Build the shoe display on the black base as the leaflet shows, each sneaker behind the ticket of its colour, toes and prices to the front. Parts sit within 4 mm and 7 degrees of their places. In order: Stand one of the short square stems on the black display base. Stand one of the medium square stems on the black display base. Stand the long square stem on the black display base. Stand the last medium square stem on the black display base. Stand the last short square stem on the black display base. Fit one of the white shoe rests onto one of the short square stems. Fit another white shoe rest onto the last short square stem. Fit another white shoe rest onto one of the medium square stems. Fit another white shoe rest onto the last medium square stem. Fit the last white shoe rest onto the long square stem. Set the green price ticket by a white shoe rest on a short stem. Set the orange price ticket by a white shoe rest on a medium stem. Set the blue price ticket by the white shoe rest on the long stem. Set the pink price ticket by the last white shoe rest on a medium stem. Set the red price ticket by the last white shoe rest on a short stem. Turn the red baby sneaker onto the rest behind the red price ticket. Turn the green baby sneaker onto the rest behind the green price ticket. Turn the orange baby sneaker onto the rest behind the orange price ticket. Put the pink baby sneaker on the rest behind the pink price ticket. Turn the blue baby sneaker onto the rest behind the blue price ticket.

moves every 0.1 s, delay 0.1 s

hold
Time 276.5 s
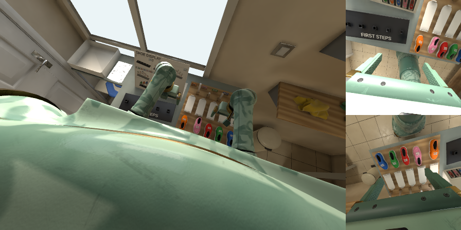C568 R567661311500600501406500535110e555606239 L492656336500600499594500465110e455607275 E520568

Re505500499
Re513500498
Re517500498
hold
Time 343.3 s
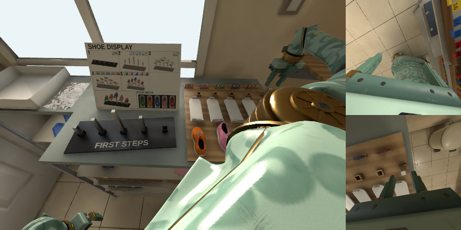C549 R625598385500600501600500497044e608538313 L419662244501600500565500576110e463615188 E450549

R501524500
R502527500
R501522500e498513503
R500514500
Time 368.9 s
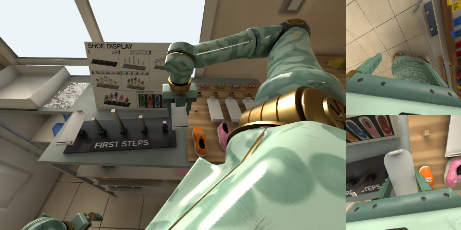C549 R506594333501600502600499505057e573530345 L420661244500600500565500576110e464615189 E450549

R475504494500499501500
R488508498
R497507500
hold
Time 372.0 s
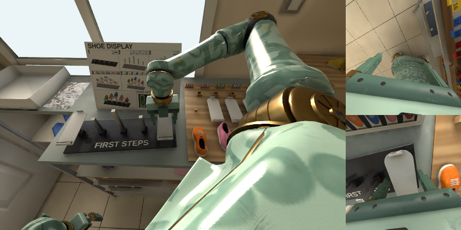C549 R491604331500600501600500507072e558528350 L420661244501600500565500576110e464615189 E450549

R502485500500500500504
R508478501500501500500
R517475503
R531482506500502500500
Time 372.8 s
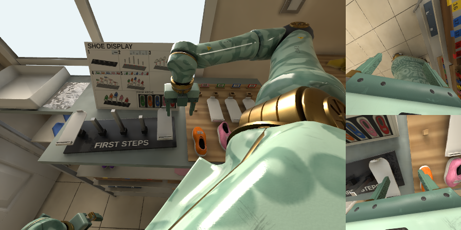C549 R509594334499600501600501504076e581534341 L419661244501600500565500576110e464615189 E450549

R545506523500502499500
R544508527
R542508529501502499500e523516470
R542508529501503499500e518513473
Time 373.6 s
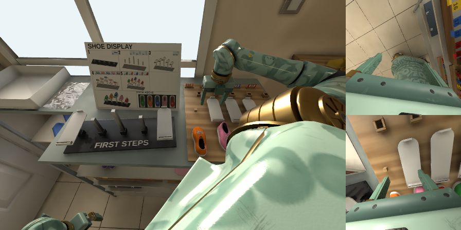C549 R545601355499600501600501498076e606550315 L419661244501600500565500576110e464615189 E450549

R509510505
R503506501
R501502500
hold
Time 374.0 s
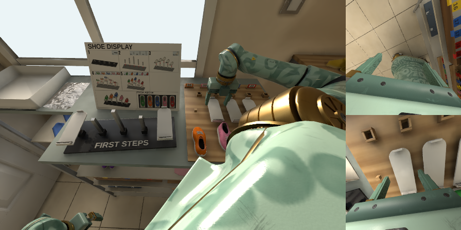C549 R550605358499600501600501497076e607551312 L419661244501600500565500576110e464615189 E450549

hold
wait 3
R499500501
hold
R500499500
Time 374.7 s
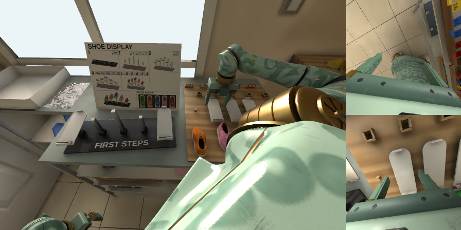C549 R550605359499600502600501497076e607551313 L419661244501600500565500576110e464615189 E450549

hold
hold
R500505499
R500511499
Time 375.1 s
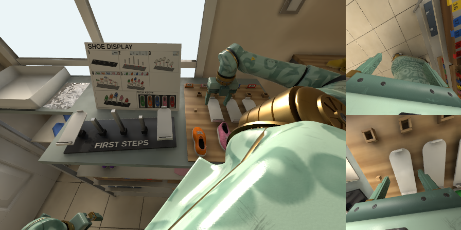C549 R550605359499600502600501497076e607551313 L419661244501600500565500576110e464615189 E450549

R501517500
R501520500
R501516499
R501510499
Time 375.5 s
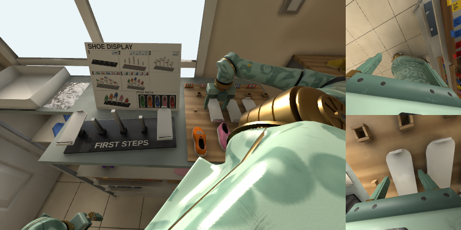C549 R550612358500600501600500497076e607552313 L419661244501600500565500576110e464615189 E450549

R500504500500500500500
R500501500
hold
R500499499500500500460
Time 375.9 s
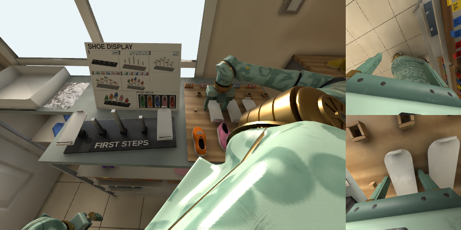C549 R550614358500600501600500497076e607552313 L419661244501600500565500576110e464615189 E450549

R500499500500500500460
R500500500500500500460
R500500500500500500490
R500498500500500500490
R500491500500500500490
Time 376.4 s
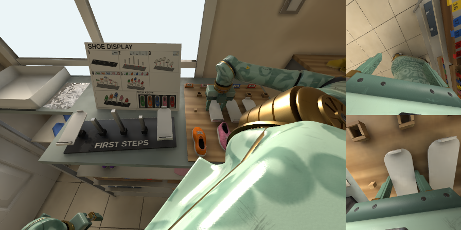C549 R550614358500600501600500497057e607552313 L419661244501600500565500576110e464615189 E450549

R499482499
R493472495
R485467490
R473471482499499500500e492496514
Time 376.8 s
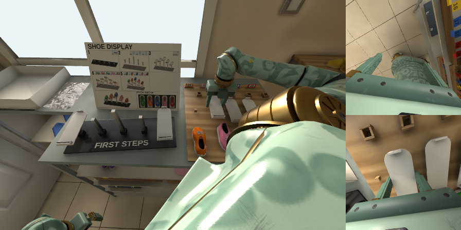C549 R549607358499600502600501497057e607550313 L419661244500600500565500576110e464615189 E450549

R463478476
R458484472500498500500
R456486471
R456487471
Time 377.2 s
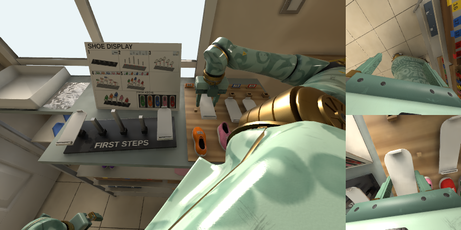C549 R533596347500600502600500499057e602547321 L419661244501600500565500576110e464615189 E450549

R456486472499499501500
R455485475
R453484479
R450484486499499500500e447466532
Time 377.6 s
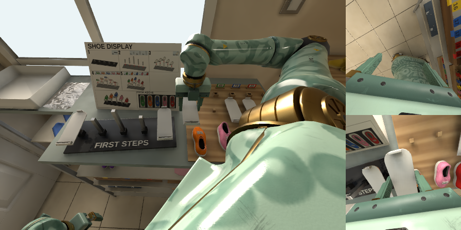C549 R513590336500600502600500500057e588538336 L419661244500600500565500576110e464615189 E450549

R448485492e444467525
R448485495500499501500e443469518
R448485496
R448484497500499501500
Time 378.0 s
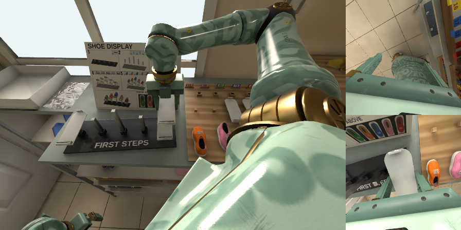C549 R492584333501600502600499502057e565524348 L420661244500600500565500576110e464615189 E450549

R448485496
R447485496500499501500
R447485496
R448486495500499501500
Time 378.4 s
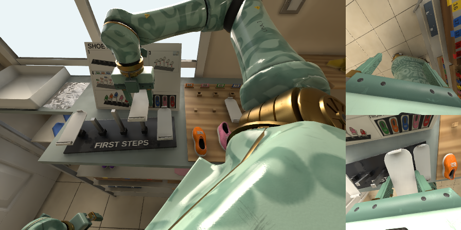C549 R472578331501600501600499503057e541516350 L419661244500600500565500576110e464615189 E450549

R448488495
R447492495500499501500
R447497495500498502500
R448506495
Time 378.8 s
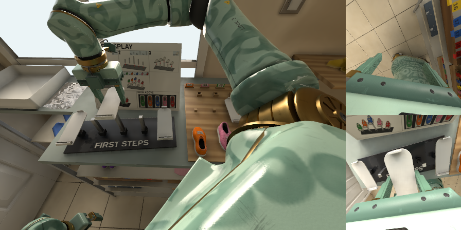C549 R447573329501600501600499505057e520513346 L419661244500600500565500576110e464615189 E450549

R452516495501499501500
R460524496
R470526497
R482521499
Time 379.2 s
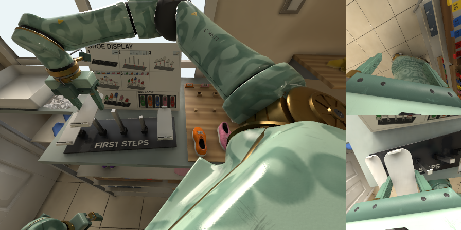C549 R429581327501600501600499506057e501517339 L420661244501600500565500576110e464615189 E450549

R493515500
R499508500
hold
hold
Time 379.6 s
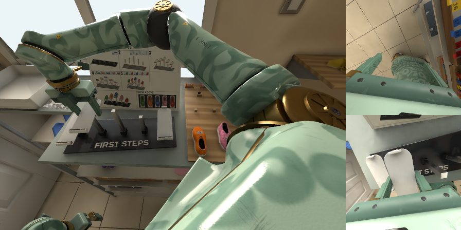C549 R425586327500600501600500506057e496522337 L419661244501600500565500576110e464615189 E450549

R500499500
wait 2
R501501500
R501502500499500500500
R501503500
R501502500499500500500
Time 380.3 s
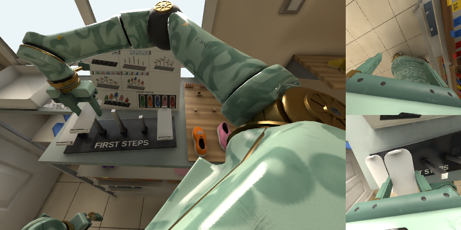C549 R425587327500600501600500506057e496522337 L419661244501600500565500576110e464615189 E450549

R501502500
R500503500
R500504500
R500505500
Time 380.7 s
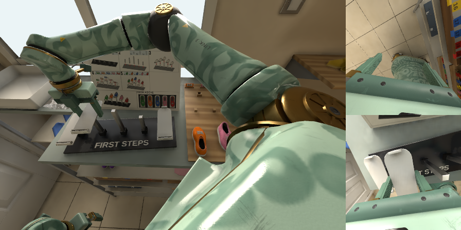C549 R425588327500600500600500506057e496523338 L419661244501600500565500576110e464615189 E450549

R501506499
R501507499
hold
R500501500
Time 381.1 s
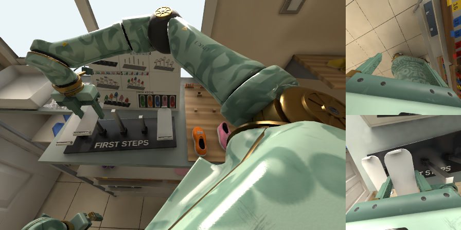C549 R426591327500600500600500506057e496525338 L419661244501600500565500576110e464615189 E450549

hold
hold
R500501500
R500503500
R501504500
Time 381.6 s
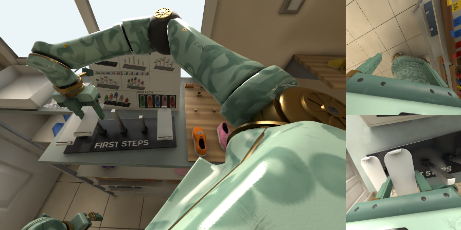C549 R425592327500600500600500506057e496525338 L419661244501600500565500576110e464615189 E450549

R501503499500500500515
hold
R500500499
R500500500
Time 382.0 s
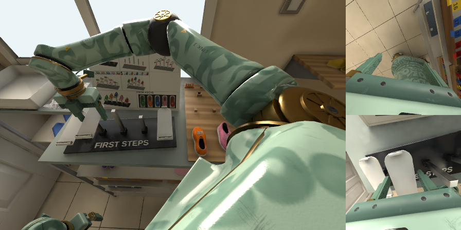C549 R426593327500600500600500506072e496526338 L419661244501600500565500576110e464615189 E450549

R500498500
R500491500
R501481500500500500504
R505469500
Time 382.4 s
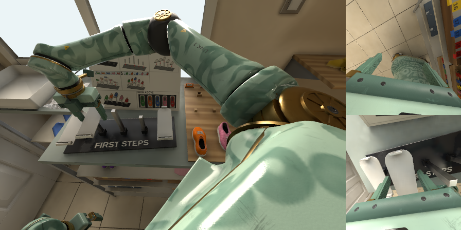C549 R425592327500600500600500506072e496525338 L420661244501600500565500576110e464615189 E450549

R511461500
R525462502
R539469504500501500500
R549486505
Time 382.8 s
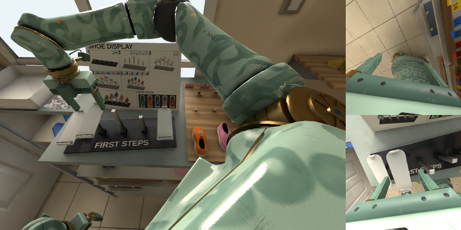C549 R431577327500600500600500506076e502516340 L420661244501600500565500576110e464615189 E450549

R553501505e548495517
R554506504500501499500
R555504504
R556505504
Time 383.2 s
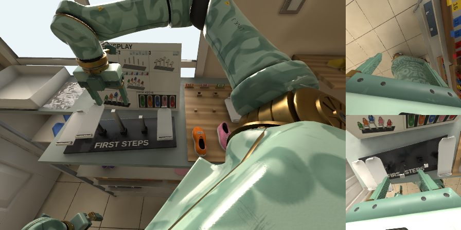C549 R452575329499600501600501505076e523513347 L419661244501600500565500576110e464615189 E450549

R556507505499501499500
R555509505
R555511504500501499500
R555511504
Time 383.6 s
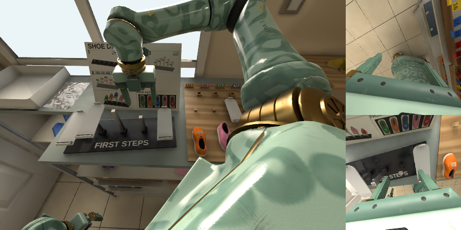C549 R476578331499600500600501504076e546517350 L419661244501600500565500576110e464615189 E450549

R555511504
R555511504500501499500
R555511505
R554511509
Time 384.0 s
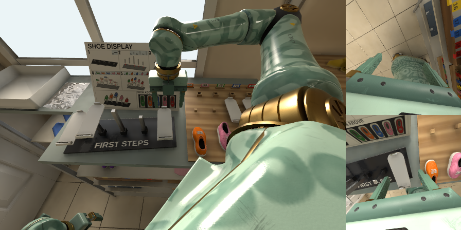C549 R499582333499600501600501502076e571526346 L419661244501600500565500576110e464615189 E450549

R552511514
R552512518500501498500
R552511519e538534461
R552511517501501499500
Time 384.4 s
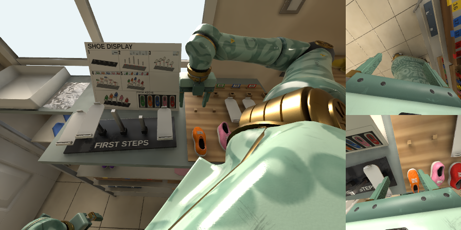C549 R521587339499600500600501502076e594542332 L419661244501600500565500576110e464615189 E450549

R553511516501501499500
R554511514
R554511513e523508457
R554511512501501499500e518507459
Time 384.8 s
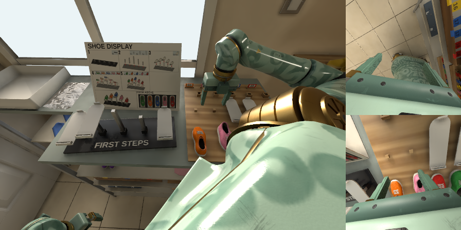C549 R544592346499600501600501501076e607551313 L419661244501600500565500576110e464615189 E450549

R555510512e515500463
R555510512500501499500e512498467
R555511512500501499500e509498472
R554511512501501498500e506499477
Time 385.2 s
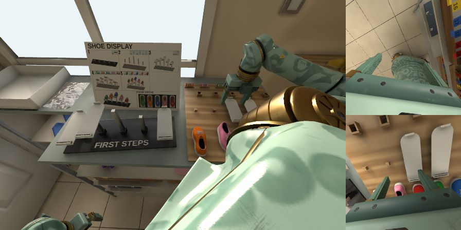C549 R566596351499600501600501499076e614553296 L419661244501600500565500576110e464615189 E450549

R553510512501501498500
R548510511
R542511509500501499500
R527512505
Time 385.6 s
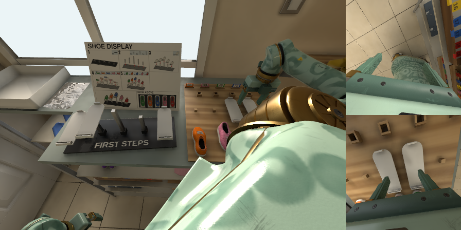C549 R588601356499600501600501498076e616552288 L419661244501600500565500576110e464615189 E450549

R512512502
R504508501
hold
hold
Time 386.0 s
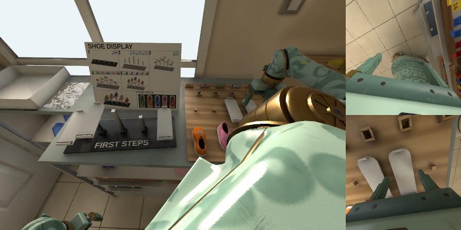C549 R595606357500600501600500498076e616552287 L419661244501600500565500576110e464615189 E450549

hold
R500505500
R501510500501500500500e500499500
R501516499e501498497
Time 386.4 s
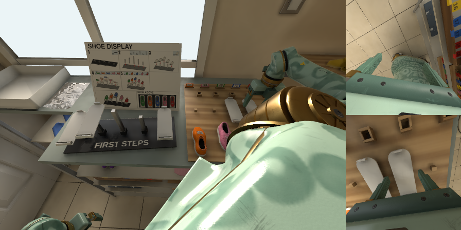C549 R595607357500600501600500498076e616552287 L419661244501600500565500576110e464615189 E450549

R501518499e500500500
R500515500500501500500e500502499
R500510500e500500500
hold
